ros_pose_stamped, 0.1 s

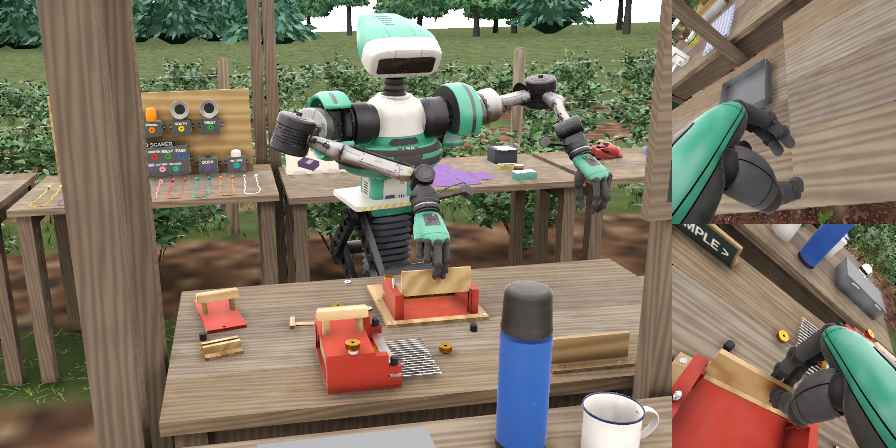R 575 -161 953, 6 -3 -100, 96 -28 7, 1, tips 15 37 124, 23 52 125, 6 53 125, -10 43 56, -22 42 51. L 432 378 1008, 0 1 -100, -100 -8 0, 32, tips 15 -23 124, 24 -70 126, 6 -70 125, -10 -40 66, -21 -39 59. Base. Camera 1879 -911 1505, -90 35 -28, 37 93 -3
right_pose: {position: {x: 0.5748, y: -0.1606, z: 0.9529}, orientation: {x: 0.801, y: 0.598, z: 0.017, w: 0.031}}
right_gripper: {position: 0.0007}
right_thumb: {thumb_x: 0.0146, thumb_y: 0.0368, thumb_z: 0.1239}
right_index: {index_x: 0.0235, index_y: 0.0517, index_z: 0.1253}
right_middle: {middle_x: 0.0058, middle_y: 0.0532, middle_z: 0.1249}
right_ring: {ring_x: -0.0100, ring_y: 0.0432, ring_z: 0.0557}
right_little: {little_x: -0.0217, little_y: 0.0416, little_z: 0.0509}
left_pose: {position: {x: 0.4318, y: 0.3776, z: 1.0082}, orientation: {x: -0.735, y: 0.678, z: 0.006, w: 0.005}}
left_gripper: {position: 0.0319}
left_thumb: {thumb_x: 0.0150, thumb_y: -0.0231, thumb_z: 0.1244}
left_index: {index_x: 0.0241, index_y: -0.0702, index_z: 0.1258}
left_middle: {middle_x: 0.0061, middle_y: -0.0699, middle_z: 0.1250}
left_ring: {ring_x: -0.0100, ring_y: -0.0402, ring_z: 0.0656}
left_little: {little_x: -0.0211, little_y: -0.0389, little_z: 0.0593}
base: {forward: 0.0000, left: 0.0000, turn_left: 0.000}

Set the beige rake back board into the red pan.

right_pose: {position: {x: 0.5750, y: -0.1606, z: 0.9532}, orientation: {x: 0.801, y: 0.598, z: 0.017, w: 0.031}}
right_gripper: {position: 0.0000}
right_thumb: {thumb_x: 0.0185, thumb_y: 0.0559, thumb_z: 0.1168}
right_index: {index_x: 0.0213, index_y: 0.0411, index_z: 0.1207}
right_middle: {middle_x: 0.0051, middle_y: 0.0448, middle_z: 0.1207}
right_ring: {ring_x: -0.0102, ring_y: 0.0432, ring_z: 0.0553}
right_little: {little_x: -0.0213, little_y: 0.0416, little_z: 0.0509}
left_pose: {position: {x: 0.4317, y: 0.3778, z: 1.0082}, orientation: {x: -0.735, y: 0.678, z: 0.006, w: 0.005}}
left_gripper: {position: 0.0318}
left_thumb: {thumb_x: 0.0153, thumb_y: -0.0226, thumb_z: 0.1243}
left_index: {index_x: 0.0241, index_y: -0.0711, index_z: 0.1250}
left_middle: {middle_x: 0.0061, middle_y: -0.0706, middle_z: 0.1250}
left_ring: {ring_x: -0.0100, ring_y: -0.0404, ring_z: 0.0654}
left_little: {little_x: -0.0207, little_y: -0.0389, little_z: 0.0592}
